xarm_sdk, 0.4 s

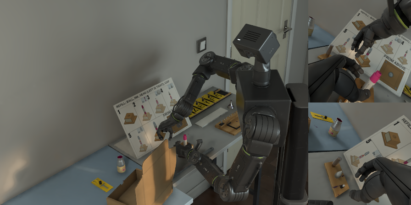R 457 -265 96, 0 0 -100, 98 -19 0, 28, tips 13 19 105, 20 59 105, 5 59 105, -8 34 55, -17 33 50. L 364 -253 69, -11 -95 -28, -99 12 0, 36, tips 12 -15 105, 20 -64 105, 5 -63 105, -8 -34 55, -18 -33 50. Base. Camera 313 1411 1245, 10 -87 -49, -100 -8 -6
right.set_servo_cartesian([457.0, -265.4, 96.4, 179.9, -0.1, 78.9])
right.set_gripper_position(294)
right.move_thumb(12.5, 18.9, 104.8)
right.move_index(20.1, 59.4, 105.0)
right.move_middle(4.7, 59.3, 105.0)
right.move_ring(-8.0, 34.1, 55.4)
right.move_little(-17.5, 32.6, 49.6)
left.set_servo_cartesian([364.3, -252.7, 68.7, -179.7, -73.7, -97.1])
left.set_gripper_position(374)
left.move_thumb(12.4, -15.3, 104.5)
left.move_index(20.2, -63.6, 105.4)
left.move_middle(5.3, -63.2, 105.4)
left.move_ring(-8.0, -34.1, 55.5)
left.move_little(-17.6, -33.2, 50.2)
base.move(0.0, 0.0, 0.0)

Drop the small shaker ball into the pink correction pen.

right.set_servo_cartesian([472.3, -262.7, 66.5, 179.8, 0.0, 73.7])
right.move_thumb(12.7, 19.0, 104.8)
right.move_index(20.1, 59.1, 105.0)
right.move_middle(4.7, 59.7, 105.0)
right.move_ring(-8.0, 34.3, 55.5)
right.move_little(-17.3, 32.7, 49.8)
left.set_servo_cartesian([364.1, -252.7, 68.7, -179.6, -73.7, -97.2])
left.set_gripper_position(376)
left.move_thumb(12.2, -15.4, 104.5)
left.move_middle(5.2, -63.4, 105.5)
left.move_ring(-8.0, -34.2, 55.4)
left.move_little(-17.4, -33.2, 50.3)
